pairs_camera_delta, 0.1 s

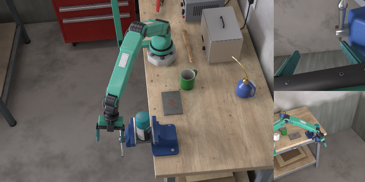R -128 227 1693, -9 84 53, 100 6 7, 100. Camera 1564, -7 -60 -80

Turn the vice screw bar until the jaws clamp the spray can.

position x=-4 y=-58 z=+10 rotation rx=-5.8 ry=-1.4 rz=+3.5
